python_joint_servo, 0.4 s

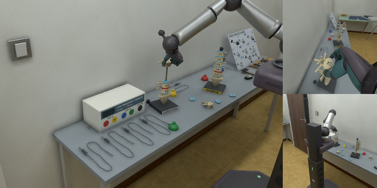R joints -24 61 34 73 106 -90 6, 584 254 284, 56 -9 -82, -15 -99 0, 28, tips 15 16 124, 15 72 125, 6 44 63, -10 42 56, -22 41 51. Torso joints 795. Base. Camera -308 1357 817, 62 -63 -46, -70 -72 4
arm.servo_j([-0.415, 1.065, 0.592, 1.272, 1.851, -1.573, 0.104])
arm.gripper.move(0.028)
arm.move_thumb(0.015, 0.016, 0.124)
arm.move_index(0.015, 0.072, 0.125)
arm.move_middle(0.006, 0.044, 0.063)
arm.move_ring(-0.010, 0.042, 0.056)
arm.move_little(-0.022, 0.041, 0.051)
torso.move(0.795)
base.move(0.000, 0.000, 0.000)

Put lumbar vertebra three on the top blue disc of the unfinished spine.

arm.servo_j([-0.436, 1.186, 0.558, 1.241, 1.810, -1.515, 0.172])
arm.gripper.move(0.012)
arm.move_thumb(0.016, 0.029, 0.122)
arm.move_index(0.016, 0.060, 0.123)
arm.move_middle(0.006, 0.045, 0.063)
arm.move_ring(-0.011, 0.042, 0.056)
arm.move_little(-0.021, 0.041, 0.051)
